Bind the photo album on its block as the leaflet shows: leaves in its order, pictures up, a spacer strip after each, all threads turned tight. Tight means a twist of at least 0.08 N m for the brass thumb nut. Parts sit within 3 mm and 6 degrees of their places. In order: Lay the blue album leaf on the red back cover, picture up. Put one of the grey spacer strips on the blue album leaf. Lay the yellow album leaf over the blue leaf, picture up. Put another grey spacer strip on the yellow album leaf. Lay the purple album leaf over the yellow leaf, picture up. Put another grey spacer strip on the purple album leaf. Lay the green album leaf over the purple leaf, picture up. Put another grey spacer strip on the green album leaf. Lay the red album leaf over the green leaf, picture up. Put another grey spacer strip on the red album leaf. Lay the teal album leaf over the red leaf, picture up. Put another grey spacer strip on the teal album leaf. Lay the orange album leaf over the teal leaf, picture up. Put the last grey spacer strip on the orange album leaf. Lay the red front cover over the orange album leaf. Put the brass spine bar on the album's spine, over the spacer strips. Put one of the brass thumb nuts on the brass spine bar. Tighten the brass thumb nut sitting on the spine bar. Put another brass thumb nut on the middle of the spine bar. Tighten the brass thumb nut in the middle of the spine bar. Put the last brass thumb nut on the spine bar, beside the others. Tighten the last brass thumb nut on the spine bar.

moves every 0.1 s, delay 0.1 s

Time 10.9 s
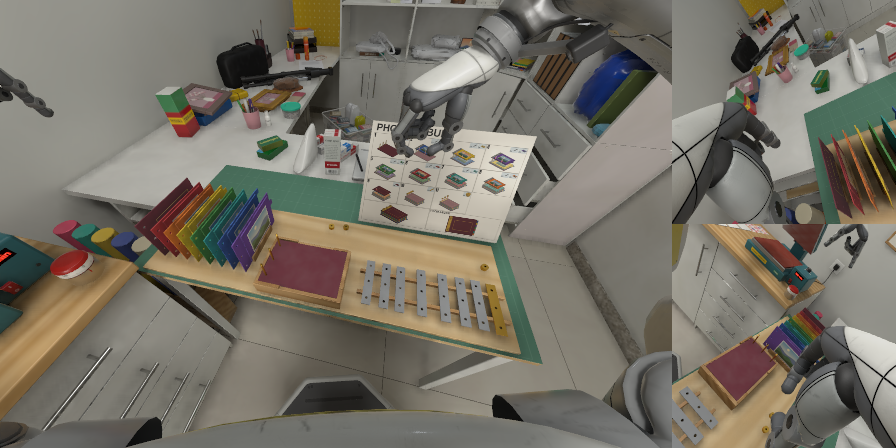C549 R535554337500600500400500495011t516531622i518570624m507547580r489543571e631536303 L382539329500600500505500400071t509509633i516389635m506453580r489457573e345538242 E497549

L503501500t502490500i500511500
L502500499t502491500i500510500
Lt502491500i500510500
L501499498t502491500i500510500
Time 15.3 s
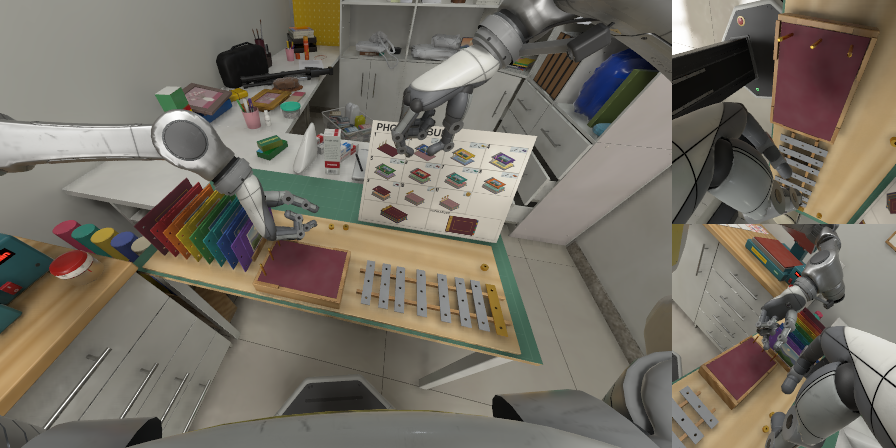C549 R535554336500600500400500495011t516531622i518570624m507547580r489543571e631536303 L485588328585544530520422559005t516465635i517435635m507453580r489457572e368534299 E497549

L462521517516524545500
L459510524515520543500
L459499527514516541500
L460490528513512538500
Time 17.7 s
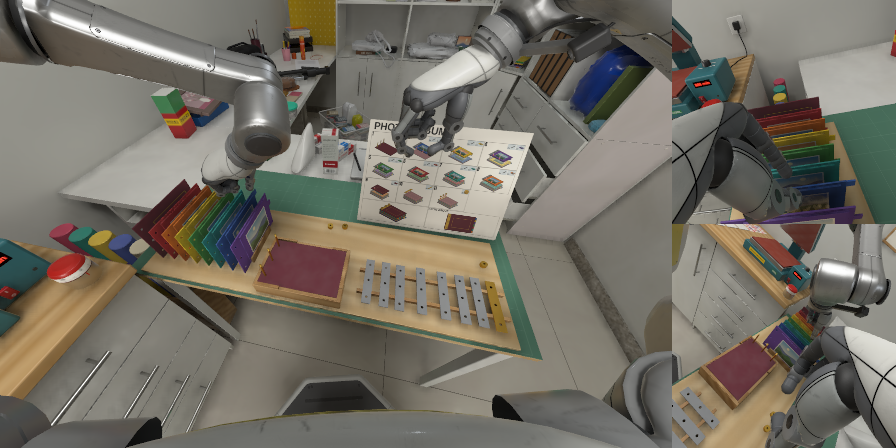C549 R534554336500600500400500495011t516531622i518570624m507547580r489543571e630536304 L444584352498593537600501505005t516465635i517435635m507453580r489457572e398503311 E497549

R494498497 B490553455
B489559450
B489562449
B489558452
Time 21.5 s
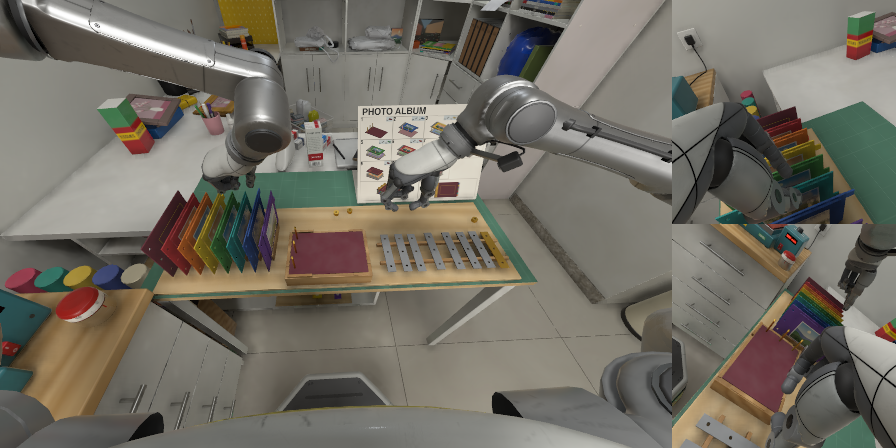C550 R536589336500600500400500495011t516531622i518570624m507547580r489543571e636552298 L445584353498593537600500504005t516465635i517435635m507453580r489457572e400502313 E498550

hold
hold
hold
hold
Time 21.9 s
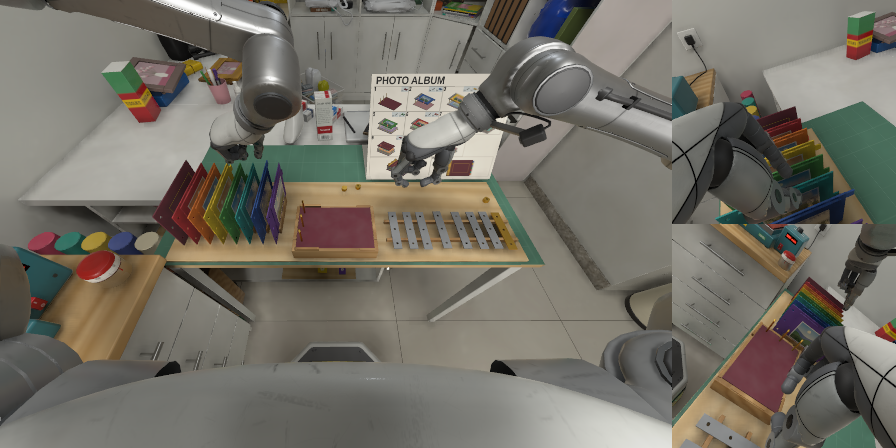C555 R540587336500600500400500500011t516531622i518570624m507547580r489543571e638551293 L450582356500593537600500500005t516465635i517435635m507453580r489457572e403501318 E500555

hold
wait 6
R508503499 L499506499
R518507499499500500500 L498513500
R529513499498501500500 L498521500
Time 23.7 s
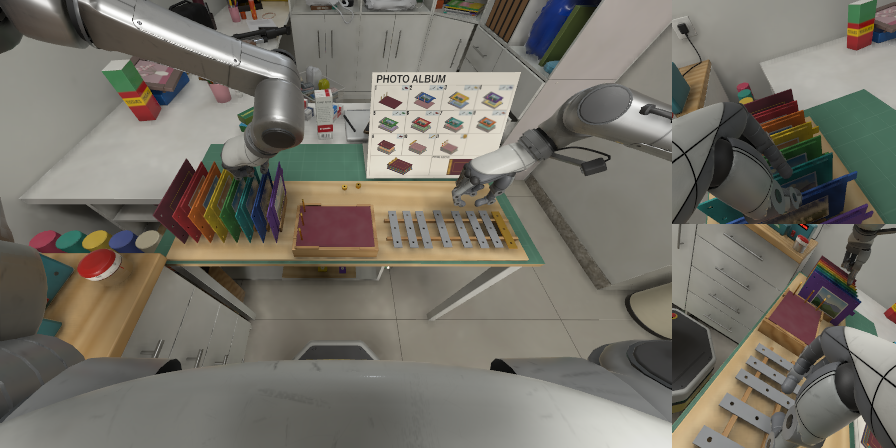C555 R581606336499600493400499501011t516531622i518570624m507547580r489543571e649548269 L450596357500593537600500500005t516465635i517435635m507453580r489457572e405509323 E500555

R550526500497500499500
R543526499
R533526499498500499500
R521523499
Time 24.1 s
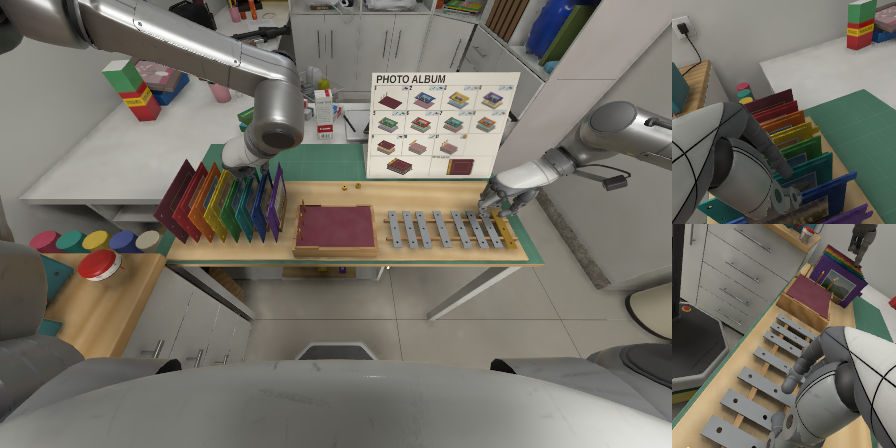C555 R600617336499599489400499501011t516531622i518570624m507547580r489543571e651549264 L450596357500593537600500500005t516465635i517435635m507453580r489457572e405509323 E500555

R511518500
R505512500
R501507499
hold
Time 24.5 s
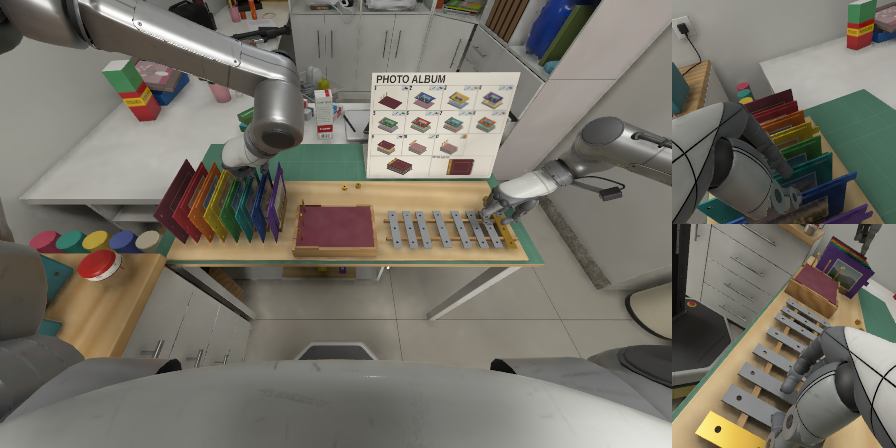C555 R605624336499599488400499501011t516531622i518570624m507547580r489543571e651552264 L450596356500593537600500500005t516465635i517435635m507453580r489457572e405509323 E500555

R499500499
hold
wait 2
R504500499501500501500 L500504499500500501500
R509501499502500502500 L501508498
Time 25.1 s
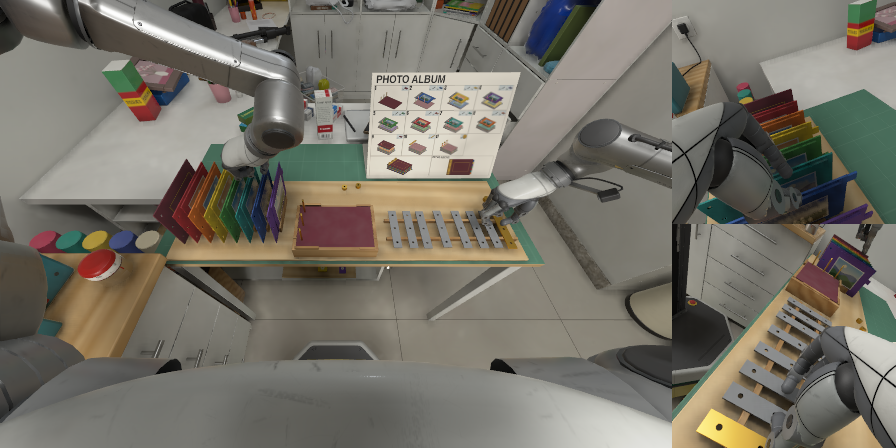C555 R606625336500599488400500501011t516531622i518570624m507547580r489543571e651553264 L450596357500593537600500500005t516465635i517435635m507453580r489457572e405509323 E500555

R513503499503500503500 L502511498500500502500
R515503499504500504500 L502513497500500502500
R515503499504500504500 L501514498
R515504499504500504500 L499513498
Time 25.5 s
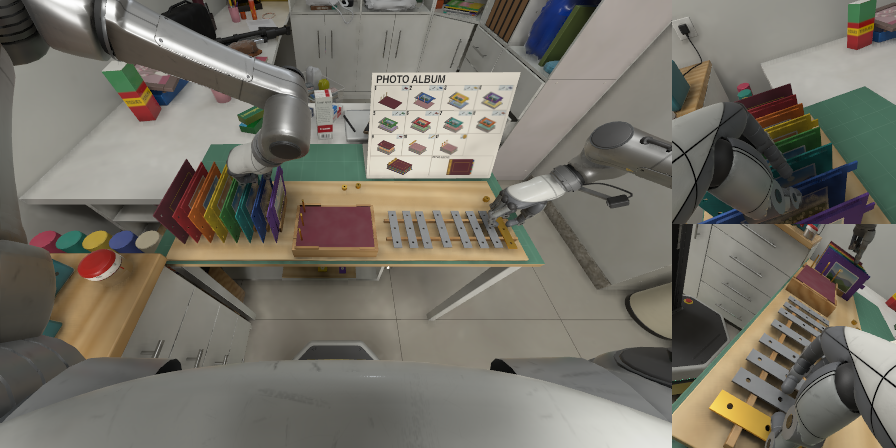C555 R611627336495600493400495500011t516531622i518570624m507547580r489543571e651553262 L451601356497593537600503500005t516465635i517435635m507453580r489457572e408512325 E500555

R515503499504500504500 L499510499
R514504498504501504500 L499507499
R513506498503501503500 L499503499
R510507499503500502500
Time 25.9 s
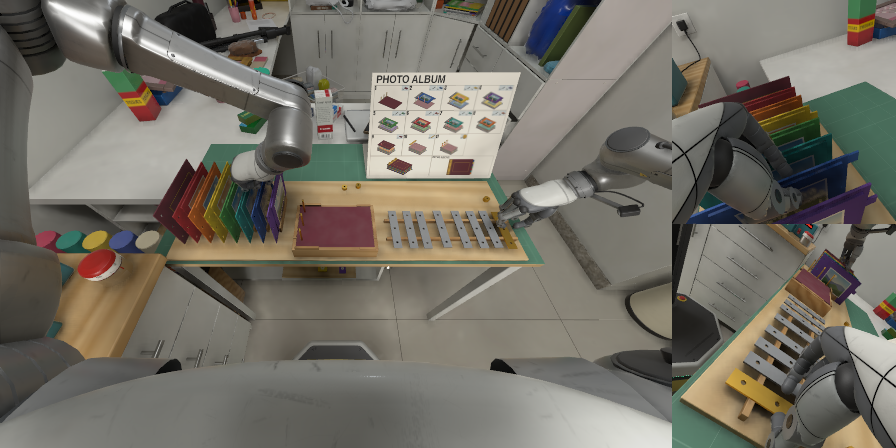C555 R617629336489599498401489501011t516531622i518570624m507547580r489543571e652554259 L451605356497593537600503500005t516465635i517435635m507453580r489457572e409515327 E500555

R506506499e499504504
R502504499
R500501499500500500500
Ri499499500
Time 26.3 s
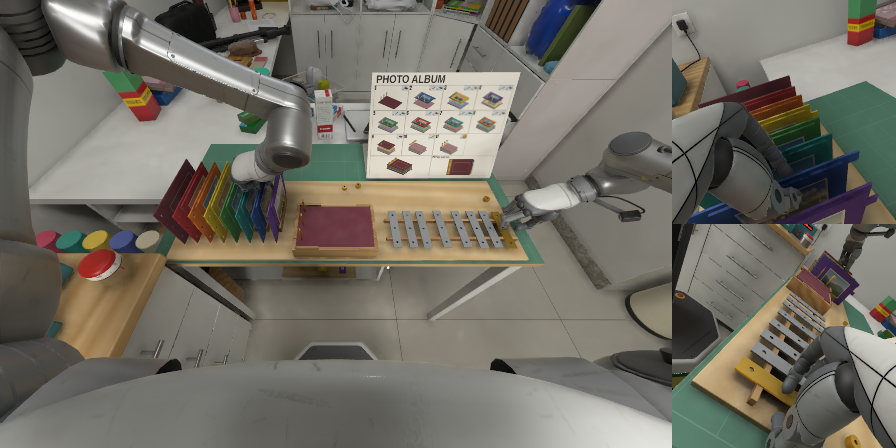C555 R620631337487599500401487500011t516531622i518571623m507547580r489543571e652554259 L451605356497593537600503500005t516465635i517435635m507453580r489457572e409515327 E500555

R501501499
R502501499
R504501499
R506501499
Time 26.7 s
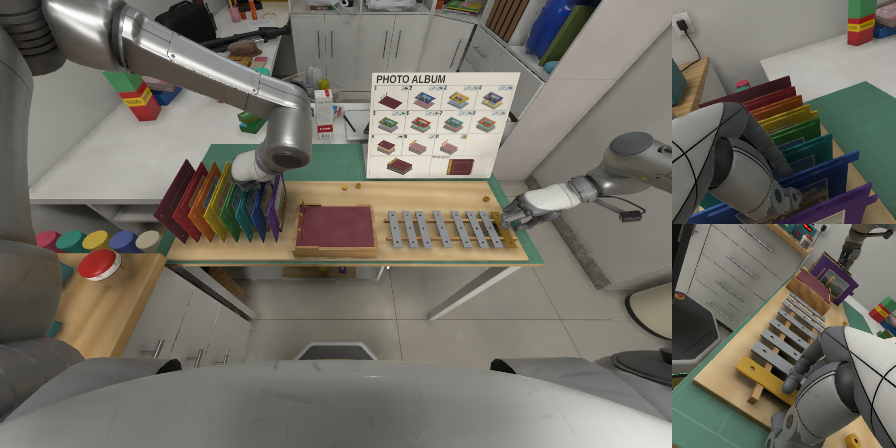C555 R620631337487599500401487500012t516531622i518571623m507547580r489543571e652555259 L451605356497593537600503500005t516465635i517435635m507453580r489457572e409515327 E500555

R507501499
R506501498
hold
R501500499i500498501
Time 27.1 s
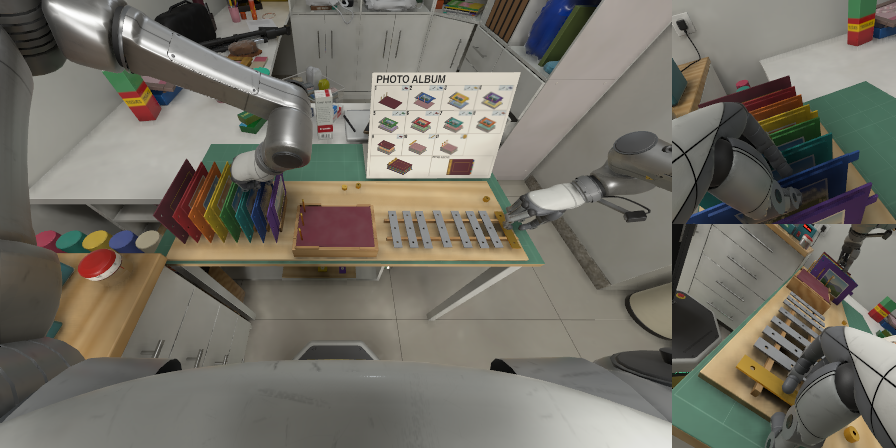C555 R623631337486599500401486500012t516531622i518571623m507547580r489543571e652555259 L451605356497593537600503500005t516465635i517435635m507453580r489457572e409515327 E500555

R500497499
R498494499
R492493499498500499500
R485493499497500499500i500500499
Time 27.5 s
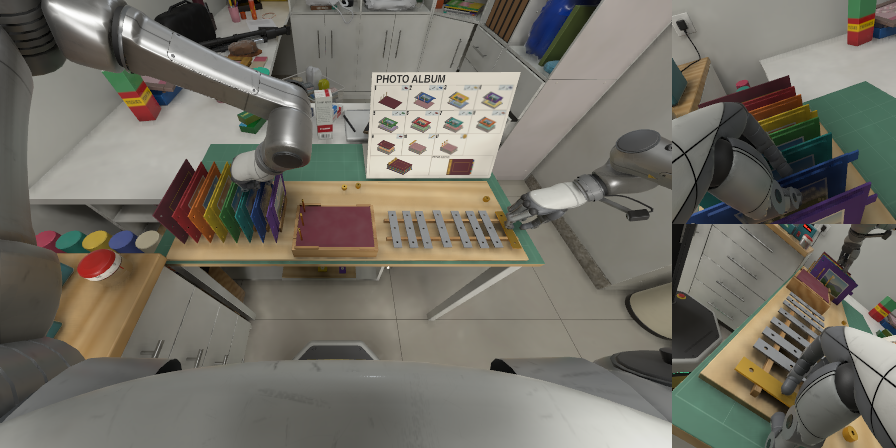C555 R622630337487599500401487500011t516531622i518570624m507547580r489543571e652554259 L451605356497593537600503500005t516465635i517435635m507453580r489457572e409515327 E500555

R481493499496500498500
R480493499496500498500
R480493499496500499500
R480494499497500499500
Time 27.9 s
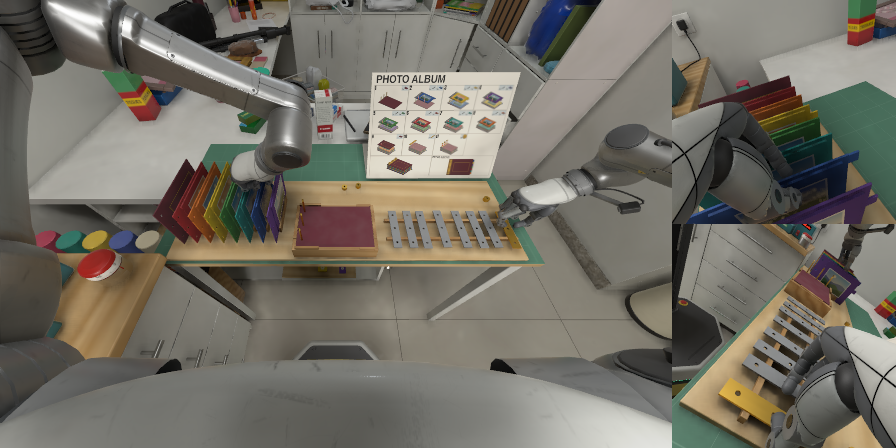C555 R615627336489599494401489501011t516531622i518570624m507547580r489543571e652554260 L451605356497593537600503500005t516465635i517435635m507453580r489457572e409515327 E500555

R481493500497500499500
R481494499496500499500
R485495499497500499500
R489496499498500499500
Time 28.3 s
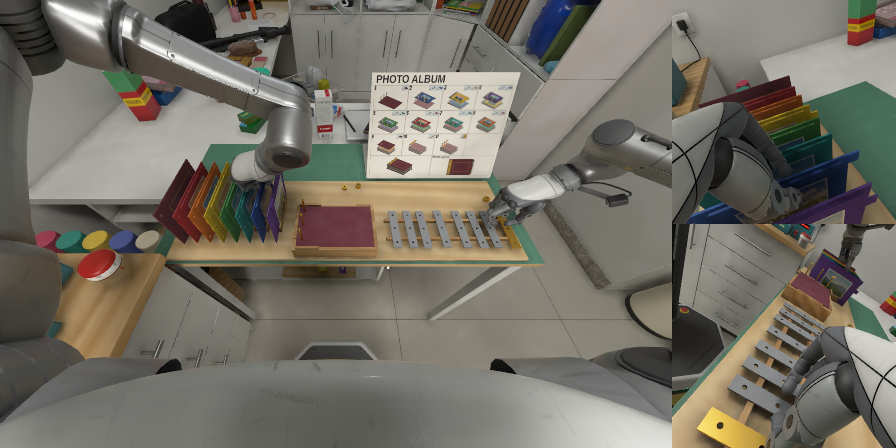C555 R608625336491599489400491501011t516531622i518570624m507547580r489543571e651554263 L451605356497593537600503500005t516465635i517435635m507453580r489457572e409515327 E500555

hold
hold
R499499499
hold
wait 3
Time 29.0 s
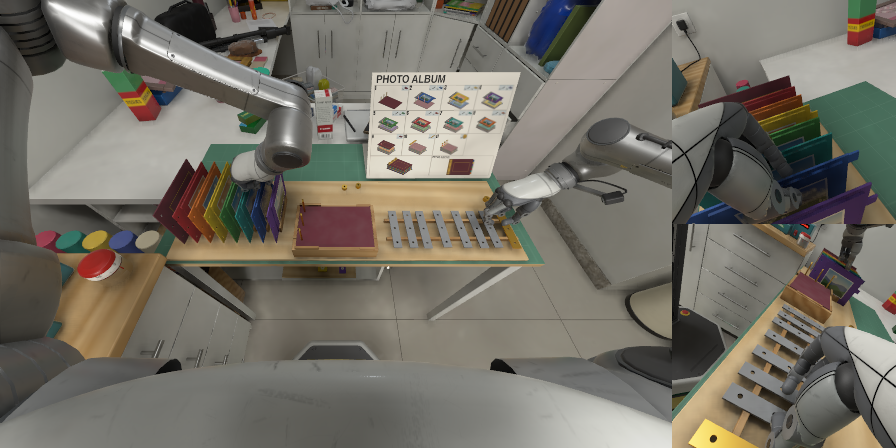C555 R606625336492599488400492501011t516531622i518570624m507547580r489543571e651554264 L451605356497593537600503500005t516465635i517435635m507453580r489457572e409515327 E500555

hold
L498500499
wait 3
Lt501495500i500503500
Lt501494500i500505500
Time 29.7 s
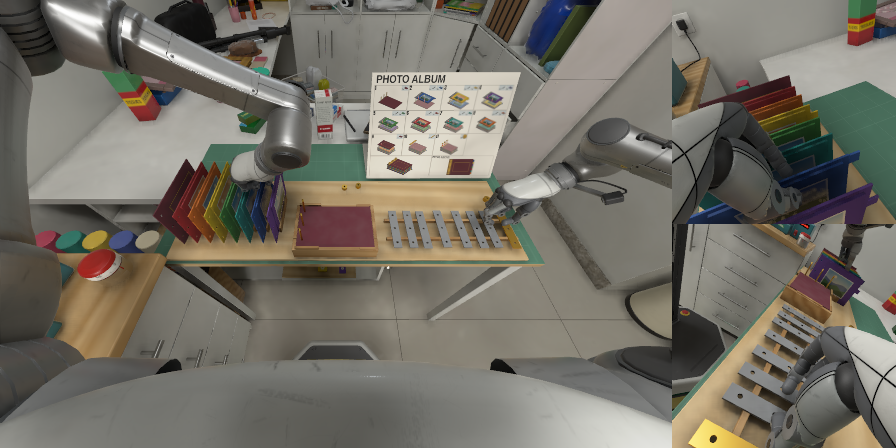C555 R606625336492599488400492501011t516531622i518570624m507547580r489543571e651554264 L450605356497593537600503500005t516465635i517435635m507453580r489457572e409515327 E500555

Lt501494500
Lt501494500i501505500
Lt501495500i501505500
Lt501494498i501506498r500500499
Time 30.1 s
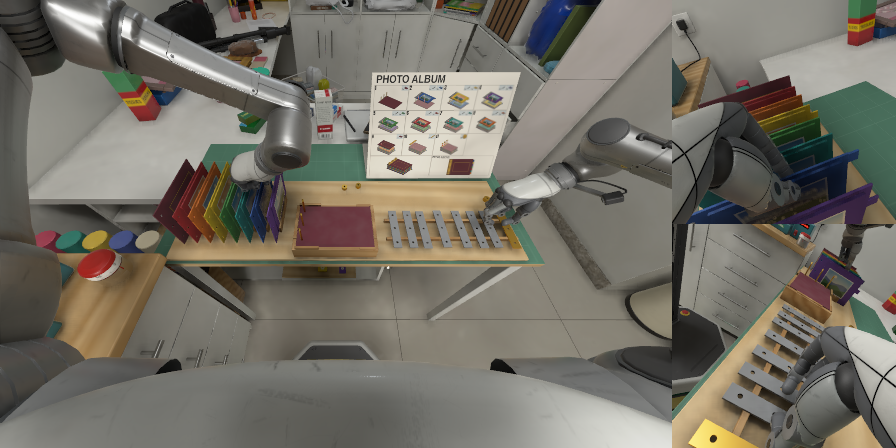C555 R606625336492599488400492501011t516531622i518570624m507547580r489543571e651554264 L450605356497593537600503500000t517459635i517439636m507453580r489457572e409515327 E500555

Lt502484493i503517493m500500497r500500497
Lt503473487i505527486
R499501499 L499494499t504470485i506529485m500500496r500500497
R499505499 L500485499t503470486i505529485m500500497r500500497
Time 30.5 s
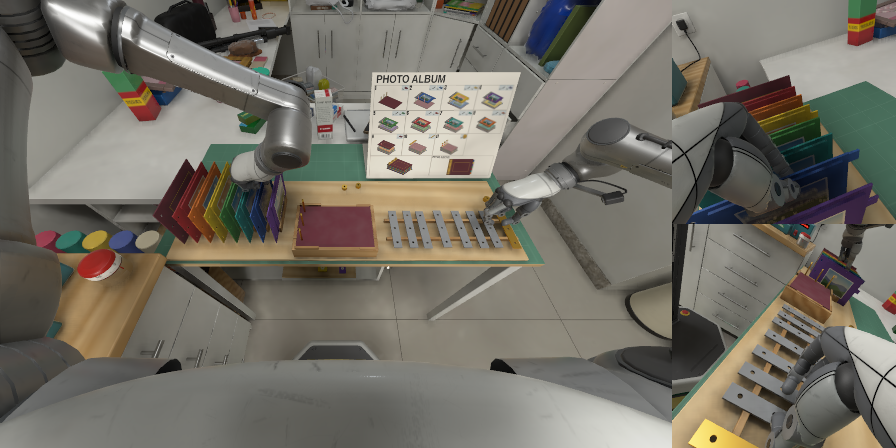C555 R606625336492599488400492501011t516531622i518570624m507547580r489543571e651554264 L450605356497593537600503500000t517457634i518441635m507453578r489457569e409515327 E500555

R499509499 L500472499t504470486m500500497r500500497
R500511499 L499461499t504470486m500500497r500500497e496475488
R500511499 L499449499t503470486m500500497r500499497e495468483
R499508498 L499440499t503470486m500500497r500499497e498457476
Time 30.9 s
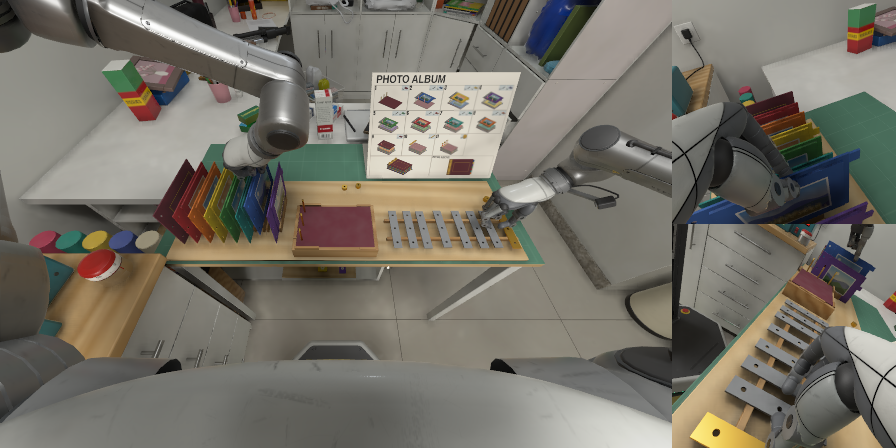C555 R606629336491599487400492501011t516531622i518570624m507547580r489543571e651556264 L450593356497593537600503500000t517457634i518442635m507453574r489457566e407508323 E500555

R499504498 L501437499498502499500t503470486m500500497r500499497e496457473
R499500499 L506439498495505495500t503470486m500500497r500499497e489466473
L511453498491509490500t503470486m500500497
L516474499487514485500t503470486m500499497r500499498
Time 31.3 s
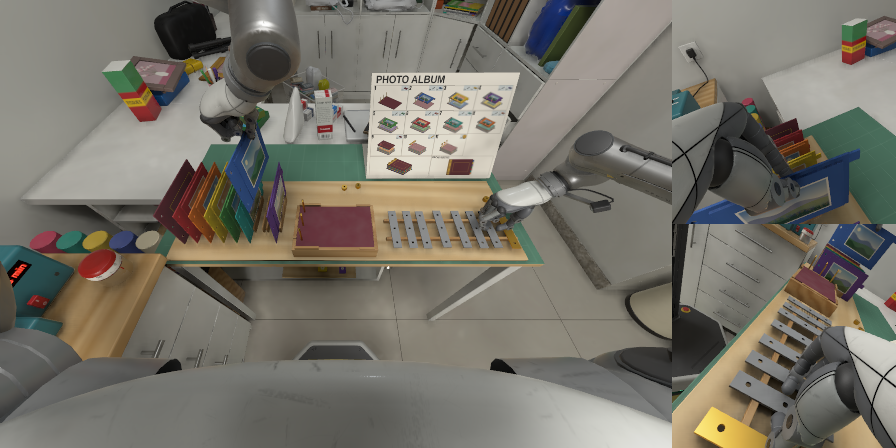C555 R606631336491599488400491501011t516531622i518570624m507547580r489543571e650558265 L453568356503594533600498495000t517457634i518442635m507452570r489455562e404492313 E500555

L520493500484518483500t503470486r500499499
L522504500483519482500t503470486
L523510500482519481500t503470486
L523513499482519480500t503470486r500499500
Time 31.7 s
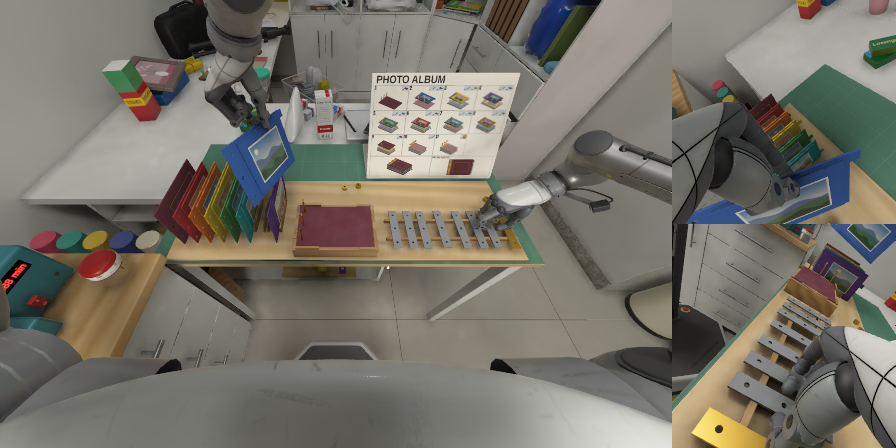C555 R606631336492599488400492501011t516531622i518570624m507547580r489543571e651558265 L463565355530595507593472475000t517457634i518442635m507451568r489454560e396494309 E500555

L523516499483519480500t504470486
R499499499 L523518499483518480500t504470486
L524519499482518481500t504470486
L525520499482518481500t504470486
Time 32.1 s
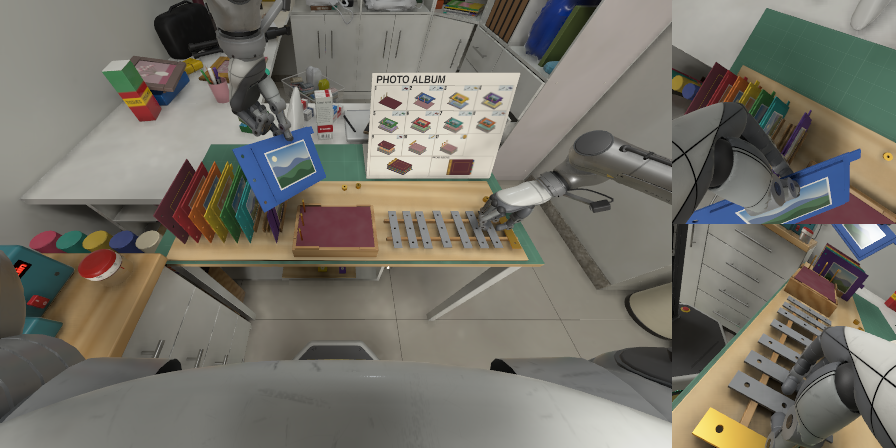C555 R606631336492599488400492501011t516531622i518570624m507547580r489543571e651558264 L474571353552581473573442464000t517457634i518442635m507451568r489453560e391506314 E500555

L526521499483519480500t504471486
L526521499483518480500t504471486
L526522499482518480500t504470486e517545522
L527524498482518481500t504470486
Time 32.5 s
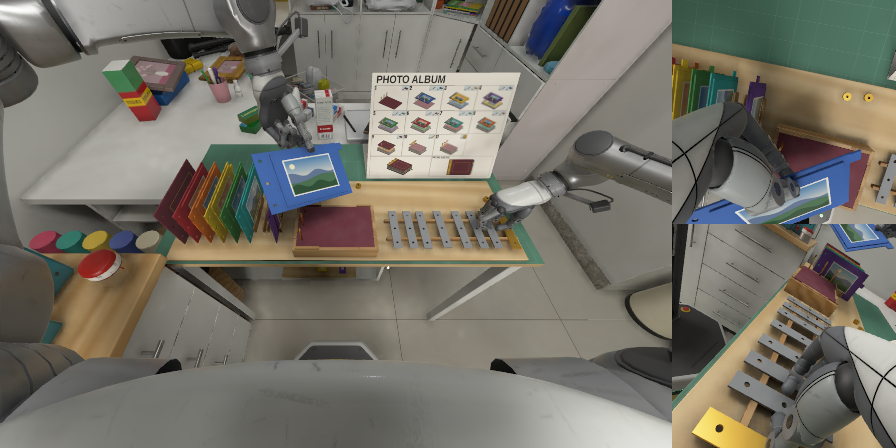C555 R606631336492599488400492501011t516531622i518570624m507547580r489543571e651558264 L485578352559556441545417466000t517457634i518442635m507451568r489453560e394522322 E500555

L528526498482518481500t504471486
L528528497482518481500t504470486
L526531497483517482500t504470486
L523532496486515484500t504470486
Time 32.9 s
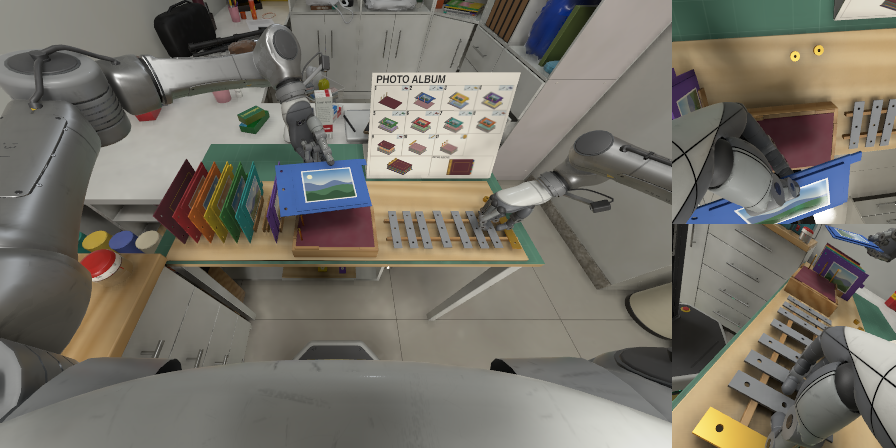C555 R606631336492599488400492501011t516531622i518570624m507547580r489543571e650558264 L496587350550523416514403482000t517457634i518442635m507451568r489453560e405542330 E500555

L518530496489511487500t504470486
L513528496492507491500t504471486
L507522497495504495500t504471486
L502515498t504470486
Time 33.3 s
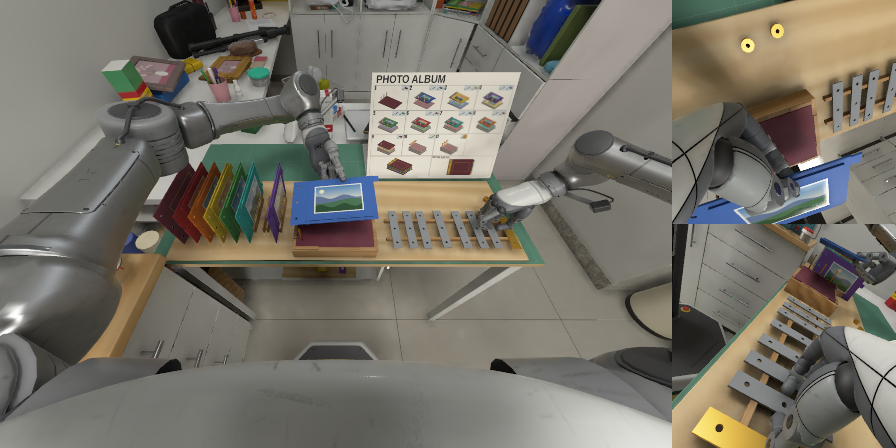C555 R606631336492599488400492501011t516531622i518570624m507547580r489543571e650558264 L503598349539502408496400496000t517457634i518442635m507451568r489453560e418559334 E500555

L500509499t504470486
Lt504471486
Lt504471486
Lt504471486
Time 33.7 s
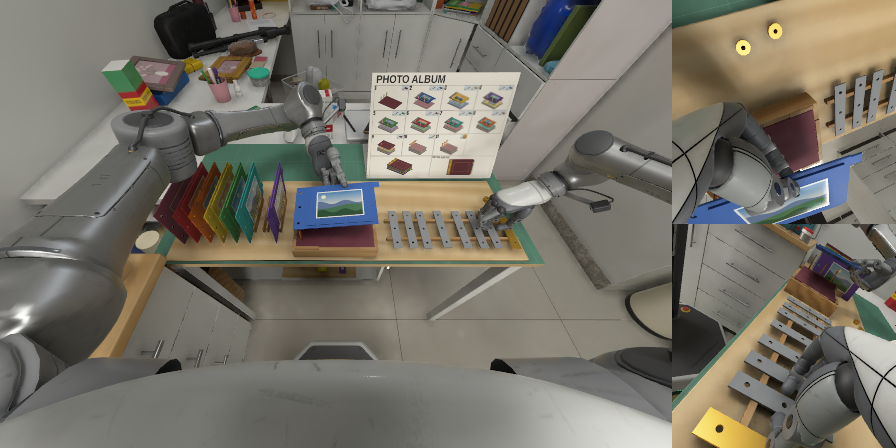C555 R606631336492599488400492501011t516531622i518570624m507547580r489543571e650558264 L503602349538501407495400497000t517457634i518442635m507451568r489453560e420563334 E500555

Lt504470486
Lt504471486
Lt504471486
Lt504471486
Lt504471486
Lt504471486
Rt500503500i500497500 L499500498t504471486
Rt501504500i501495500 L499503498499501499500t504471486
Rt501505500 L499506497t504471486
Rt500504499i500496498 L499508497499501499500t504471486
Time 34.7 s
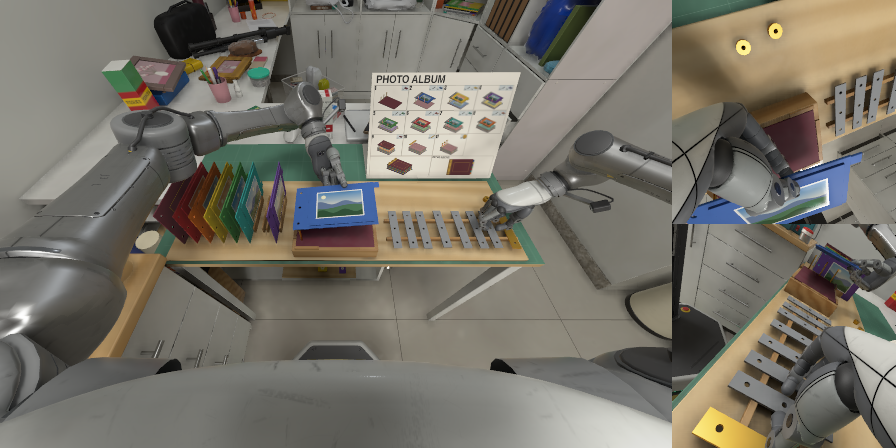C555 R606631336492599488400492501008t517533622i518568624m507547580r489543571e650558264 L503602349538501407495400497000t517457634i518442635m507451568r489453560e420564334 E500555

Rt500504499i500495498m500500498r500500498 L499509497t504471486
Rt500505499m500500497r500500497 L499509497t504471486
Rt500505499m500500497r500500497 L499507498t504471486
Rt500505499m500500497r500501497 L499505499t504471486
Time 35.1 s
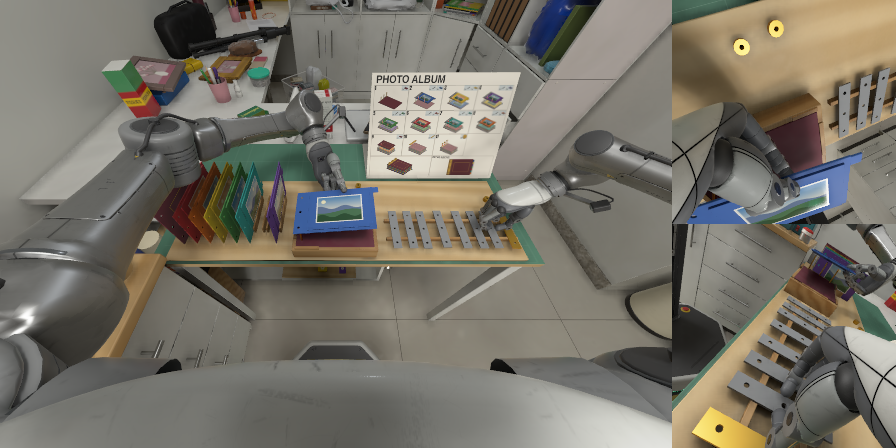C555 R606631336491599488400492501006t517535622i518566623m507547578r489543570e650558264 L503606348537500407494400498000t517457634i518442635m507451568r489453560e421566333 E500555

Ri501495498 L500503499t504471486
Rm500500498r500501498 Lt504471486
Rt500505498 Lt504471486
Rt500505498m500500499 Lt504471486
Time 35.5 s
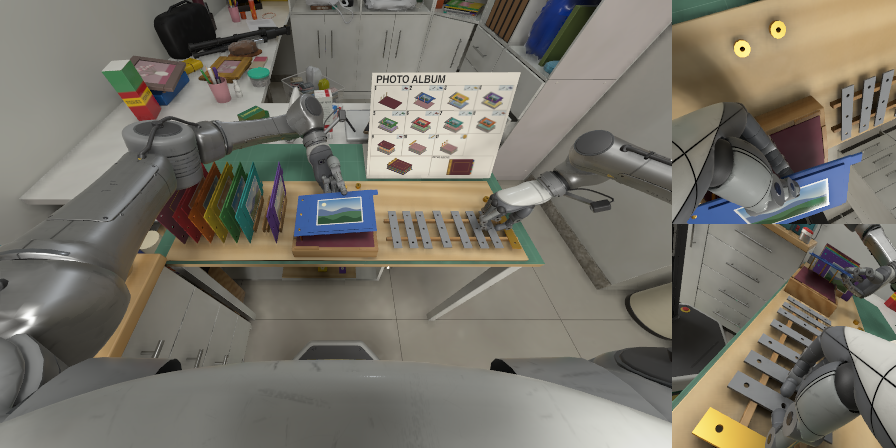C555 R606631336491599488400492501006t517535622i518566623m507547575r489544567e650558264 L503608348537500407494400498000t517457634i518442635m507451568r489453560e422567333 E500555

Rt500505498m500500499r500500499 Lt504471486
Rt500505499 Lt505471486
Rt500505499 Lt505471486
Rt500505499 Lt505471486
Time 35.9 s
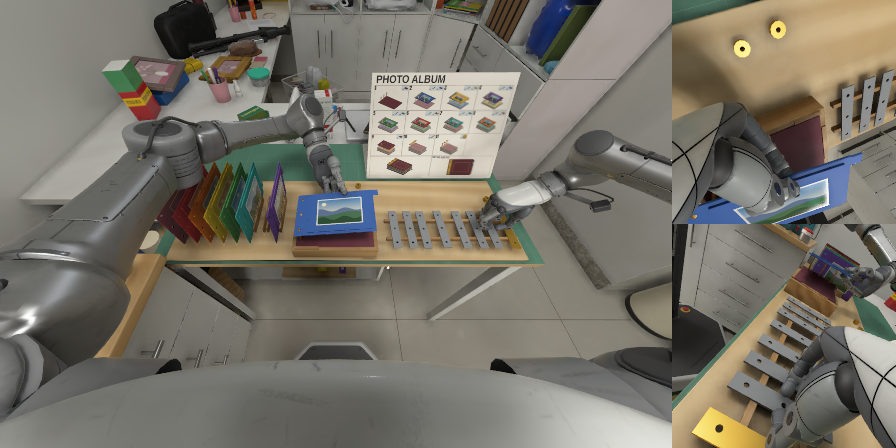C555 R606631336491599488400492501006t517535622i518566623m507547574r489544566e650558264 L503608348537500407494400498000t517457634i518442635m507451568r489453560e421567333 E500555

Rt500505498 Lt505471486
Rt500505498 L499500499t505471486
Rt500505498 L499503499t505471486
Rt500505499 L499508498499500500500t505471486
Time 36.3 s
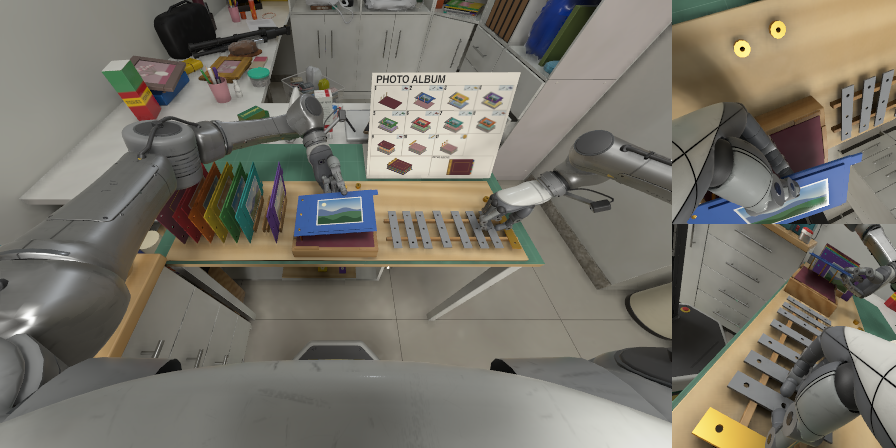C555 R606631336491599488400492501006t517535622i518566623m507547574r489544565e650558264 L503608348537500407494400498000t517457634i518442635m507451568r489453560e422567333 E500555

Rt500505499 L499512498
Rt500505499 L499514499
Rt500505498 L499515499
Rt500505498 L499514498
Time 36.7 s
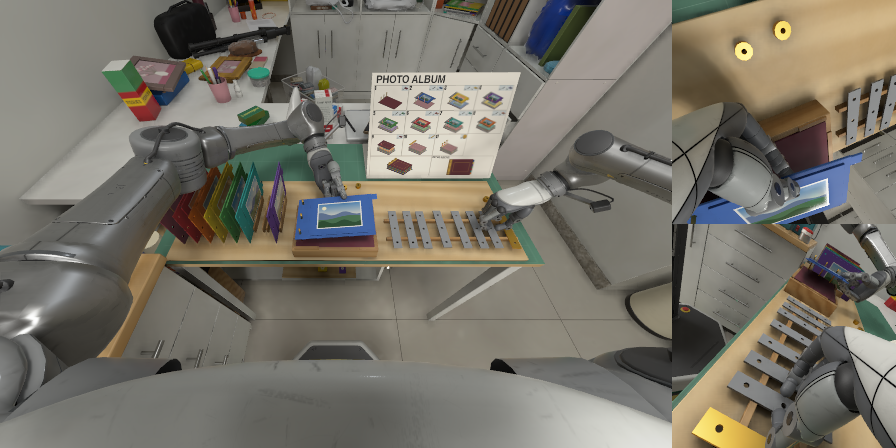C555 R606631336491599488400492501006t517535622i518566623m507547574r489544565e650558264 L503613348537499407494400499000t517457634i518442635m507451568r489453560e423570333 E500555

L499512498
L499508499
hold
hold
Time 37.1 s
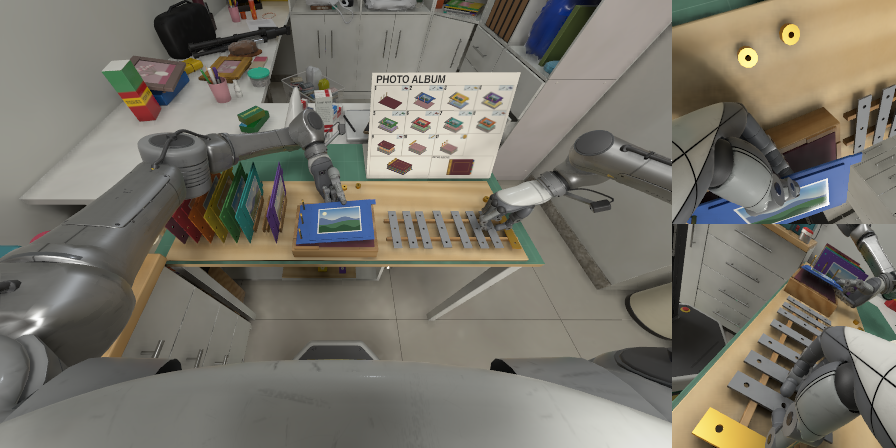C555 R606631336491599488400492501006t517535622i518566623m507547574r489544565e650558264 L503618349537499407494400498000t517457634i518442635m507452567r489453560e424573332 E500555

hold
R499494499 Lt503483494i503517493
R499487499 L499499498t500498500i500502500
R499476499e501486500 Lt500501500i499500500
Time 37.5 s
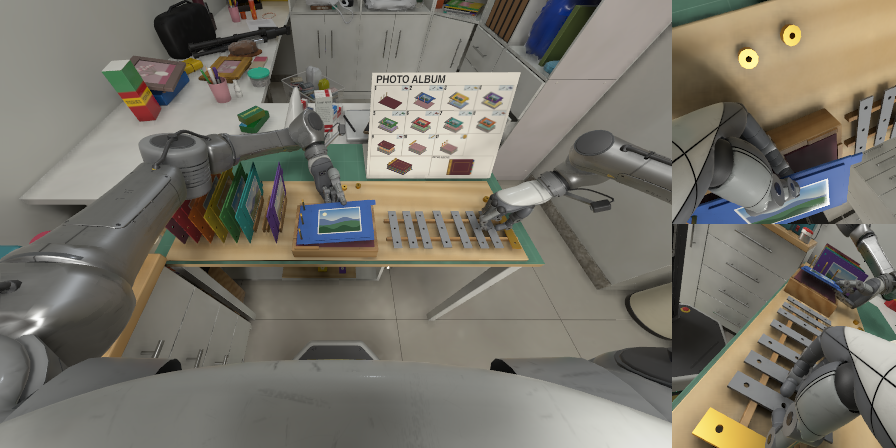C555 R606631336491599488400492502005t517535622i518566624m507547574r489544565e650557264 L503618349537499407494400498000t517457634i519442635m507452568r489453560e424573332 E500555

R498467499 L498498499i498499500e503497501
R494457499 L497498502500500500500t500500499
R487451498 L495498505t500500499i500498499
R471451498500500501500 L492497512t500504499i500496499
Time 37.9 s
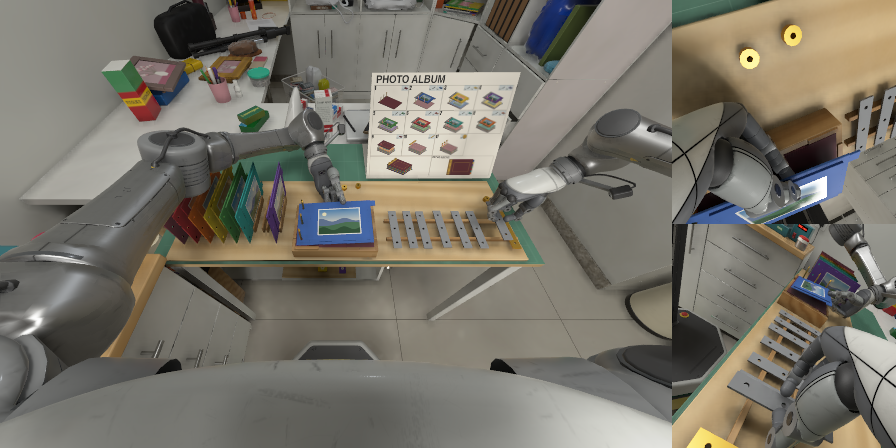C555 R605618336492599488400492502005t517535622i518566624m507547574r489544565e651550263 L503618349537499407494400498000t517459634i518439636m507451568r489453560e424572333 E500555

R455457499 L488493518501499501500t499506500i499494499m500501505r500502505
R441473499500500501500 L486480519505494505500t499505500i499494499m500500505r500503507
R434488498 L486465517510490510500i499497500m500501509r500503507
R430496497 L487451514514485514500i499500500r500501506
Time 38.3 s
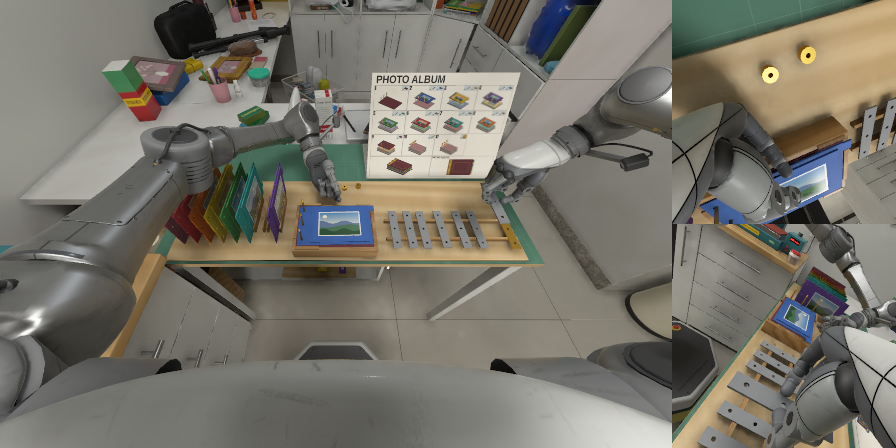C555 R589602336492599488400492502005t517535622i518566624m507547574r489544565e650545265 L499615355540503408497400496005t516464634i517434635m507452572r489455564e424569333 E500555

R429498497501500502500e490518532 L488445510516483517500i500502501m500499504
R429499497 L487444508517482518500m500500502r500500503
R429500498 L485447507518482518500m500500502
R429500498501500502500 L479455505518481518500m500501503e477440486
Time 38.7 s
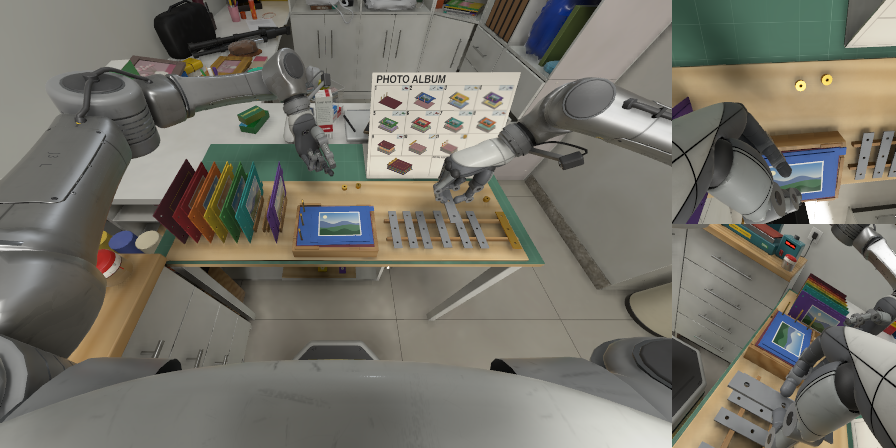C555 R561601335491599488400491501005t517535622i518566624m507547574r489544565e646552277 L495595361555532423523405477005t516465634i517434636m507452577r489456570e410545332 E500555

R429500498t500506499i501493498m500500499 L472465501517481518500m500500502e477445482
R429499498502501502500t500506498i501493497r500500499 L463478496516482518500m500500501e474454478
R429499498t500507498i501492496m500501498r500501498 L456488493517482518500e473461475
R429499498t500508498i502491496m500501498 L449496491517482518500e473466473
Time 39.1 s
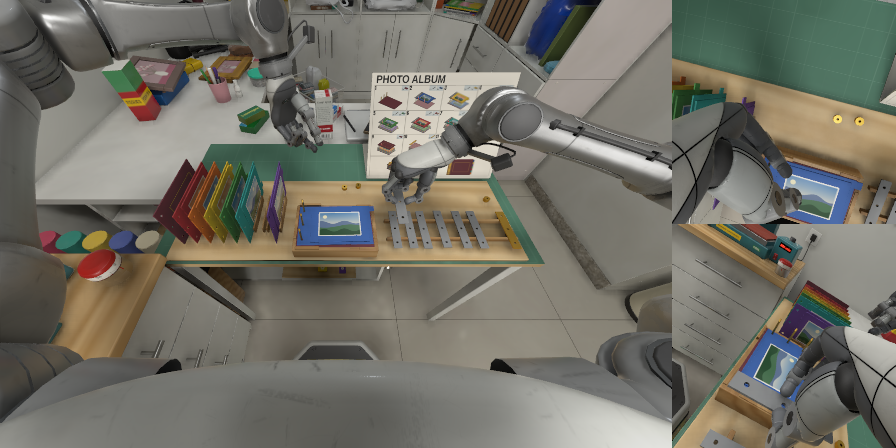C555 R533601335490599489401490501005t517535622i518566624m507547573r489544565e636560296 L484582364560563451553423465005t516465634i517434636m507453580r489456571e399523325 E500555

R429500498501500502500t500509498i502490496m500501497r500501498 L446500490517482518500
R429500498t500508498m500500497r500501498 L446503489516482519500
R430500498502500502500t500507498i501491496m500501497r500501497 L447504489516482520500
R438501498t500506498i501492496 L447504489517482520500
